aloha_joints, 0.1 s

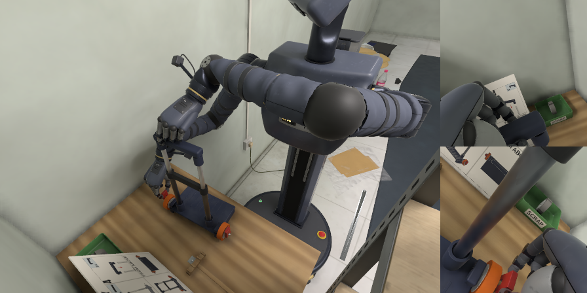R joints -8 32 12 121 36 -76 1, 440 -349 819, 1 0 -100, 99 11 1, 9, tips 15 29 124, 15 63 125, 7 44 63, -10 42 56, -22 42 51. L joints 115 -15 -89 92 63 -86 119, 428 -247 1132, 20 -31 -93, -98 -6 -19, 9, tips 17 -32 122, 15 -66 125, 6 -45 63, -10 -43 56, -22 -42 51. Torso joints 677. Base. Camera 715 182 1545, -56 -47 -68, -60 80 -6
[2.012, -0.254, -1.551, 1.607, 1.101, -1.505, 2.069, 0.09, 0.017, -0.032, 0.122, 0.015, -0.066, 0.125, 0.006, -0.045, 0.063, -0.010, -0.043, 0.056, -0.022, -0.042, 0.051, -0.148, 0.557, 0.216, 2.117, 0.628, -1.334, 0.018, 0.10, 0.015, 0.029, 0.124, 0.015, 0.063, 0.125, 0.007, 0.044, 0.063, -0.010, 0.042, 0.056, -0.022, 0.042, 0.051, 0.677, 0.000, 0.000, 0.000]

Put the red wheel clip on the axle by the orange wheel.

[1.998, -0.262, -1.568, 1.599, 1.101, -1.498, 2.069, 0.00, 0.020, -0.069, 0.104, 0.024, -0.022, 0.101, 0.006, -0.045, 0.063, -0.011, -0.043, 0.056, -0.021, -0.042, 0.051, -0.160, 0.544, 0.204, 2.086, 0.615, -1.293, 0.001, 0.00, 0.017, 0.046, 0.119, 0.018, 0.046, 0.119, 0.007, 0.045, 0.063, -0.011, 0.042, 0.057, -0.022, 0.042, 0.051, 0.676, 0.000, 0.000, 0.000]
